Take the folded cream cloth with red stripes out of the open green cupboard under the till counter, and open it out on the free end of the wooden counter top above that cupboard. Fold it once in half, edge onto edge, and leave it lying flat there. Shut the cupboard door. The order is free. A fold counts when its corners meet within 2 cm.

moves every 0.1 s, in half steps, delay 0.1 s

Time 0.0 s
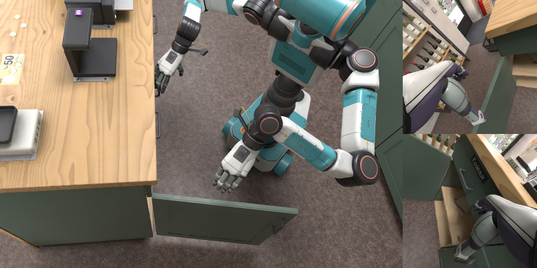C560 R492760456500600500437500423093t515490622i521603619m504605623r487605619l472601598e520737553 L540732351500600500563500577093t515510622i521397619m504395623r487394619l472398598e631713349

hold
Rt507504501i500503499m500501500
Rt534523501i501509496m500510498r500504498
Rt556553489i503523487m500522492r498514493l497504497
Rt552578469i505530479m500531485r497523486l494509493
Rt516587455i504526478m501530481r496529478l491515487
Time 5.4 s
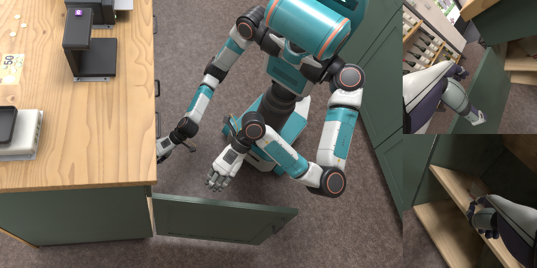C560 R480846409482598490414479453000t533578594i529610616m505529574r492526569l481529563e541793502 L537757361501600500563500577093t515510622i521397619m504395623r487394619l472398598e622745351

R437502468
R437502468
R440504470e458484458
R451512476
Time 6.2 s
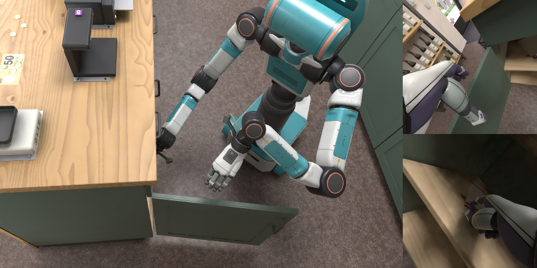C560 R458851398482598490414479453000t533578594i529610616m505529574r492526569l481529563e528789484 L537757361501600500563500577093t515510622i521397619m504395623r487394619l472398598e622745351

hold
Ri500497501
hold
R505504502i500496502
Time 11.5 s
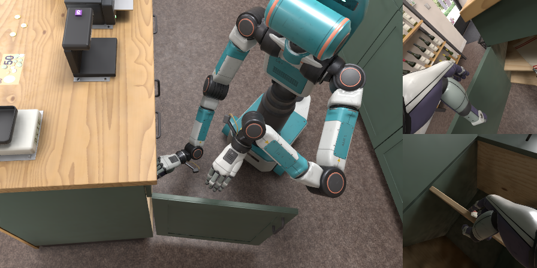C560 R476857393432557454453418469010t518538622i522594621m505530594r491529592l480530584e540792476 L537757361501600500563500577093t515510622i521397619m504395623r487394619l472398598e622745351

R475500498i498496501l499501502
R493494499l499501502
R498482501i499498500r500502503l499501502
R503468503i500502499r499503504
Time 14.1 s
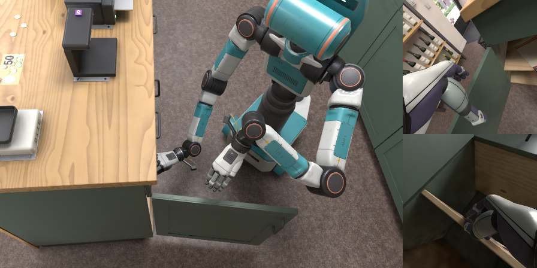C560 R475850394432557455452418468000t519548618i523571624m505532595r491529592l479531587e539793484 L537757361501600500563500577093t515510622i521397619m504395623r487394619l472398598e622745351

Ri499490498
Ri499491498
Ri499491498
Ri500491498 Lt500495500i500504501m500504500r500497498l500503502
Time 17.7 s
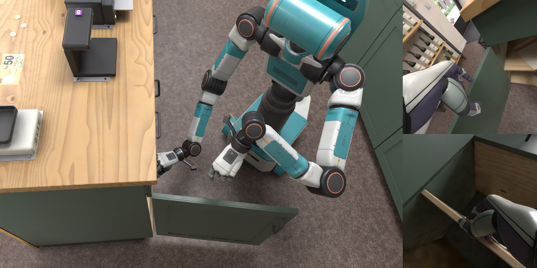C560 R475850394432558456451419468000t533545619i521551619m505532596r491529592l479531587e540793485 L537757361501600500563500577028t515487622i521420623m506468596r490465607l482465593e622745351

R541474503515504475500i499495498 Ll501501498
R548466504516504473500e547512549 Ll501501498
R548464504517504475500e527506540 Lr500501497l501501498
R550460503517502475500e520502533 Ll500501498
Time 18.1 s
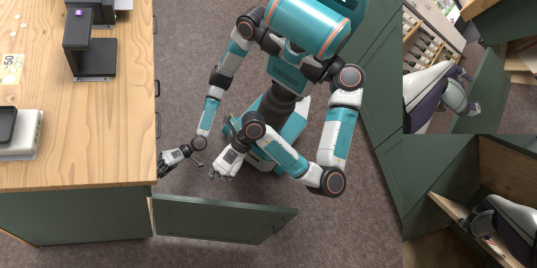C560 R486844395444575466436434461000t533545619i521551619m505532596r491529592l479531587e549796496 L537757361501600500563500577028t515487622i521420623m506468596r491466604l483466590e622745351

R549454506517500475500e517502527 Lr500501497l500501498
R548444509517496475500e517500527 Lr500502497l500501498
R550436512517492475500 Lr500502497l501501498
R548428513516490477500 Lr500502497
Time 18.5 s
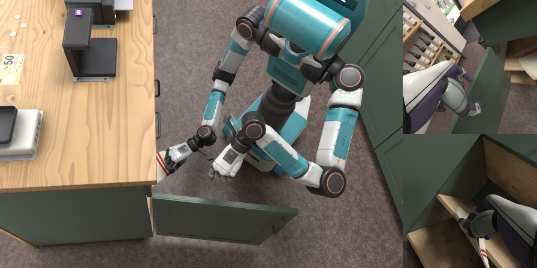C560 R497833397461588475426453452000t533545619i521551619m505532596r491529592l479531587e552796502 L537757361501600500563500577028t515487622i521420623m506468596r491468600l483468588e622745351

R544424510515490480500 Lr500501497
R537418509515490480500
R527410510514490483500e467494491 Lr500501497
R518404509511492486500e462494480 Lr501502497
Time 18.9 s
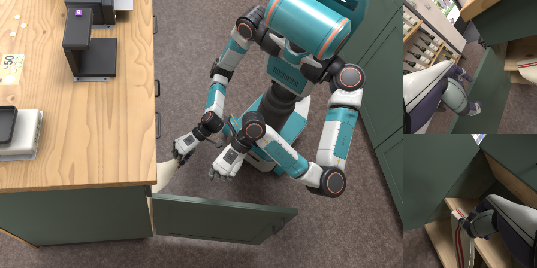C560 R506815400476595482424470442000t533545619i521550619m505532596r491529592l479531587e547795503 L537757361501600500563500577028t515487622i521420623m506468596r490469598l483469587e622745351

R515404508511492486500e463496467 Lr501502496
R512404508511492486500e464496455
R510418507508494490500e468494455 L500498500
R503454503 Lr500501497
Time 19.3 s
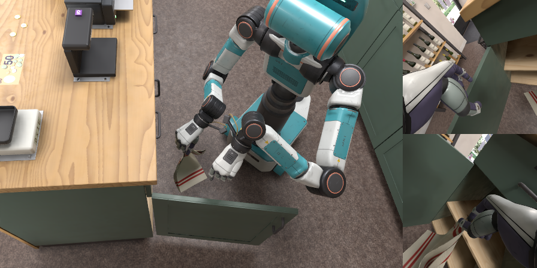C560 R509795402486598488426481436000t533545619i521550619m505532596r491529592l479531587e540794495 L537757361501600500563500577028t515487622i521420623m506468596r491469596l483469586e622745351

Ll500499501
Lr500502496
R500498500
hold
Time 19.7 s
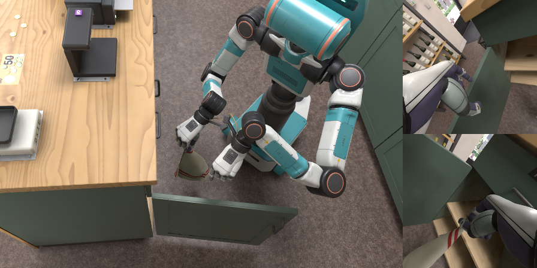C560 R509794402486598488425482436000t533545619i521550619m505532596r491529592l479531587e539793494 L537757361501600500563500577028t515487622i521420623m506468596r491469595l483469586e622745351

hold
R500500500502500499500
hold
R500498500500500500500
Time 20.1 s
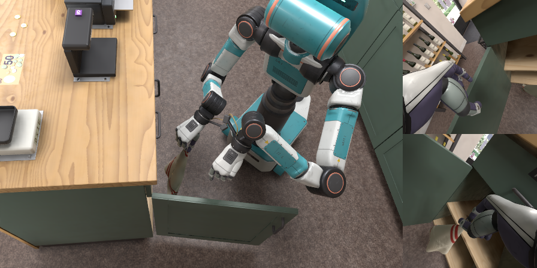C560 R509794402487598489425483436000t533545619i521550619m505532596r491529592l479531587e539793494 L537757361501600500563500577028t515487622i521420623m506468596r491469595l483470586e622745351

hold
hold
L500498500
R498488501e518494496 L501486502498500501500e498502510
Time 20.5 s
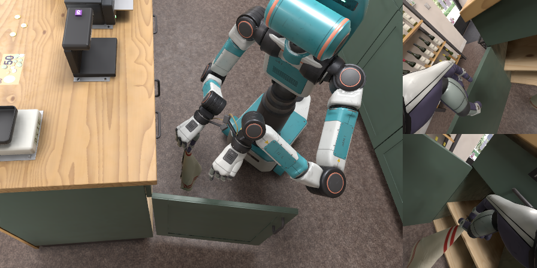C560 R509794402487598489425483436000t533545619i521550619m505532596r491529592l479531587e539793494 L537757361501600500563500577028t515487622i521420623m506468596r491469595l483470586e622745351

R498470501498500501500e535482490 L501468502e497498521
R501452502e539470489 L501454502e495488527
R503446501e534464484 L501448502e493482528
R502448499e530462484 L501448502e492476526
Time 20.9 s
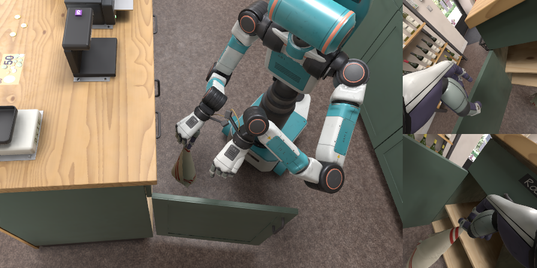C560 R509784402486598488425482436000t533545619i521550619m505532596r491529592l479531587e546788491 L537748361500600499564501577028t515487622i521420623m506468596r491469595l483470586e620742356

R500454500e525460488 L502454499e498474523
R500460500e522460494 L500458500e499474522
R500460500e522460494 L500460500e499474522
R501462502e525460493 L500464500e499476522
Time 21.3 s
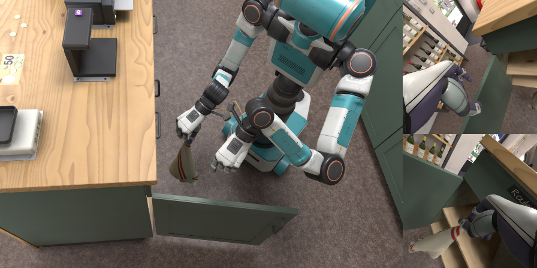C560 R509775402486598488425482436000t533545619i521550619m505532596r491529592l479531587e551779489 L537738361500600499564500577028t515487622i521420623m506468596r491469595l483470586e619736362

R501468502e529462495 L500470500e499482527
R500482500e530468497 L498482501e500492529
R500496500502500499500e523484498 L498494501e499504521
L500502500500500500500e498508510
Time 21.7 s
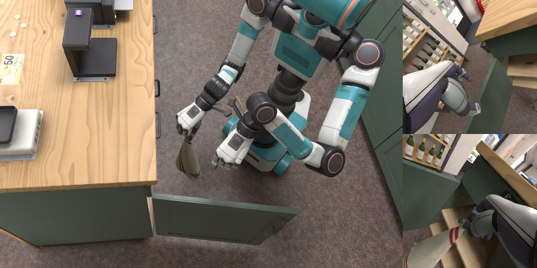C560 R509771402487598489425482436000t533545619i521550619m505532596r491529592l479531587e557772488 L537734361500600499563500577028t515487622i521420623m506468596r491469595l483470586e619734367

hold
hold
hold
hold
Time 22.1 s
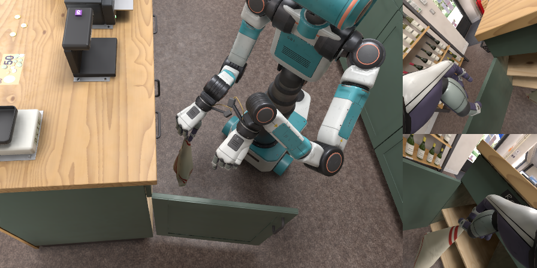C560 R509771402487599489425483436000t533545619i521550619m505532596r491529592l479531587e557773488 L537734361500600499563500577028t515487622i521420623m506468596r491469595l483470586e619735367

hold
hold
hold
R512456503498490501500e453492504 L501486497502510504500
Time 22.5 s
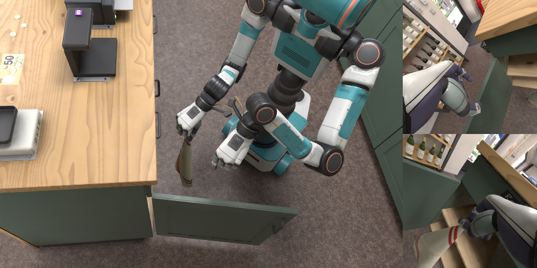C560 R509771402487598489425483436000t533545619i521550619m505532596r491529592l479531587e557773488 L537734361500600499563500577028t515487622i521420623m506468596r491469595l483470586e619735367

R524412504496482502500e403478505 L501476493504520505500
R529396506496478502500e402470488 L501472493504524505500
R529398506498476501500e420468471 L501472493503522505500
R531398505498476501500e437468454 L503474492503522505500
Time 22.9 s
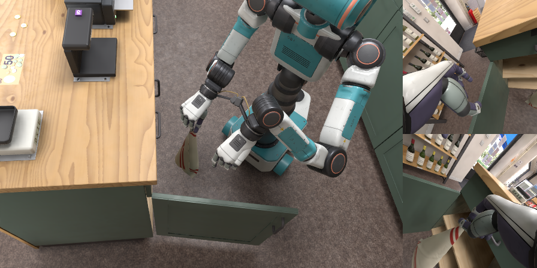C560 R515751402487598484436480426000t533545619i521550619m505532596r491529592l479531587e539767486 L537729359497600502575501566028t515487622i521420623m506468596r491469595l483470586e621733365

R529398506498476501500 L501474493504522505500
R529398506498476501500 L501474493505522506500
R530396504498476501500e417436444 L500474491503524507500
R530398504498476501500t499504498e362396478 L500474491503522505500
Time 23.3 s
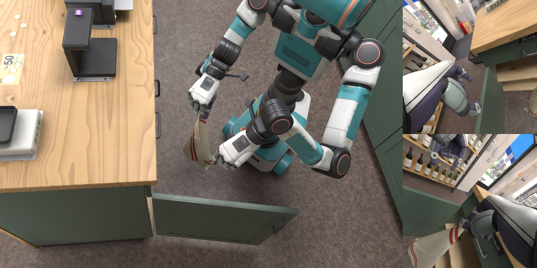C560 R522728403489597480451478416000t533545619i521550619m505532596r491529592l479531587e525757473 L537723358493600506585503552028t515487622i521420623m506468596r491469595l483470586e623731363

R525402506498478501500e359376495 L499472494504522505500
R526402508497478499500e391376489 L500472496504522505500
R529400506497478499500e420384480 L503474492503522505500
R529402504497476499500e437388483 L500474491503522505500
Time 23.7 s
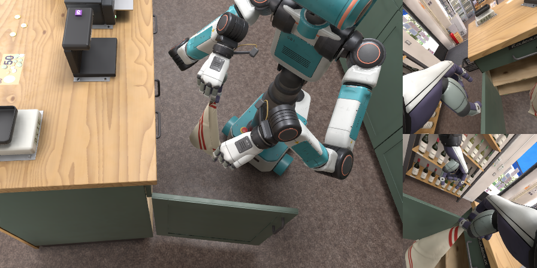C560 R528707404491597477466476409000t534545619i521550619m505532596r491529592l479531587e501731470 L537718356491599510593505537028t515487622i521420623m506468596r491469595l483470586e623728361

R526404503497472499500e447390496 L500472491505522506500
R521416503497468499500e457404511 L501474493505522506500
R516430501498466501500e466422522 L501474493503522505500
R508442498500464500500e476440524 L499474494503522505500
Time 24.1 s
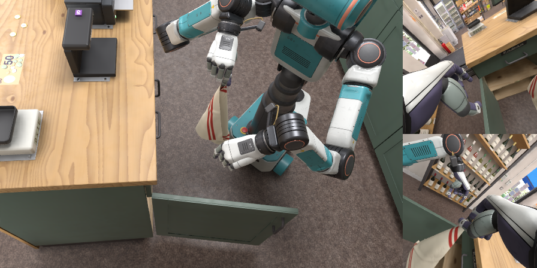C560 R532689405495597475488474404000t534545619i521550619m505532596r491529592l479531587e491710471 L537712354489598514597508521028t515487622i521420623m506468596r491469595l483470586e623725360

R505450497502464499500e483454521 L499472494503522505500
R505456497502464499500e492470506 L499480494504524505500
R505456497500464500500 L500484496504524505500
R505456496500464500500 L499488498504522505500
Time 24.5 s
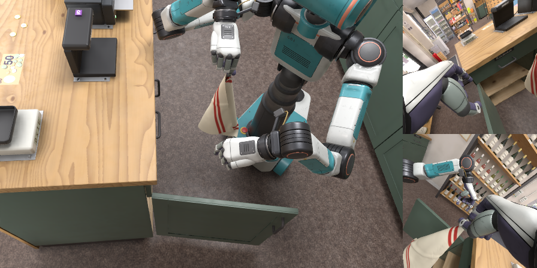C560 R534679404502597476515476404000t534545618i521550619m505532596r491529592l479531587e489702472 L537708353488597519599512503028t515487622i521420623m506468596r491469595l483470586e621722359

R503456497503464501500 L497488499504522505500
R502456495503466501500e501470482 L496488500505522502500
R502458495501466502500e498462492 L494488501506522499500
R500462496501466502500e501468488 L491490504507522497500
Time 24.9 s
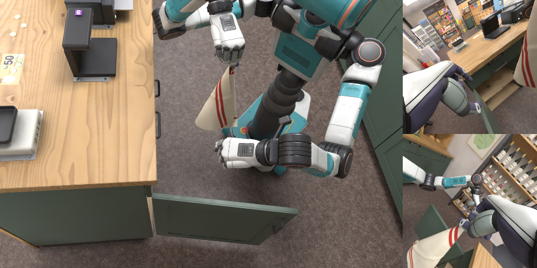C560 R534670403507597478540477411000t534546618i521550619m505532596r491529592l479531587e489695468 L536705353490596525598513487028t515487622i521420623m506468596r491469595l483470586e617719359

R498466496503466501500 L490492507507522497500
R499470494503464501500 L488498508507522497500
R502470495503464501500e509472476 L486500509507522497500e480476500
R500468496503466501500e505464487 L487502510507522497500e488472497
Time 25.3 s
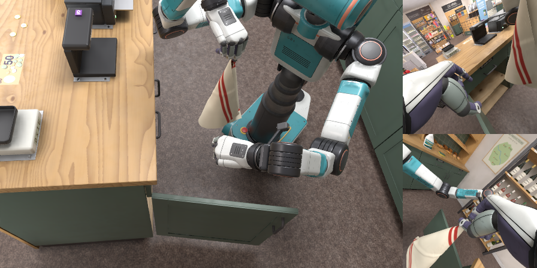C560 R534664402511598482560479423000t534546618i521550619m505532596r491529592l479531587e491692464 L534705355497595531595512473028t515487622i521420623m506468596r491469595l483470586e613715359

R501468497501466502500e505458491 L488502512507520497500e484474499
R500470496501466502500e507458490 L487502510507520497500e481474502
R500470496503466501500e509456487 L487502510507522497500e480470500
R502468495503464501500e512454483 L489502510508522498500e477470502
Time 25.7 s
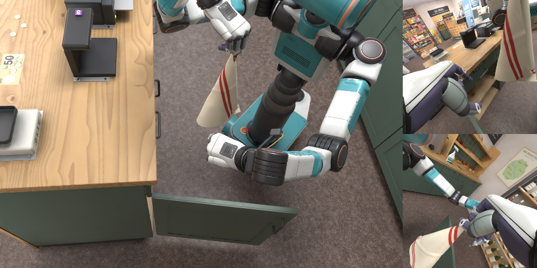C560 R534656401515598488580481444000t534546618i521549619m505532596r491529592l479531587e492680461 L531705358506593537589511456028t515487622i521420623m506468596r491469595l483470586e608707359

R502468495503464501500e516454482 L491504509510522498500e477472506
R500468496501466502500e518452481 L489502510507522497500e475466507
R501472497501468502500e520454482 L489502510505520497500e475464507
R501482497501478502500e514470487 L493500508504514498500e483476506
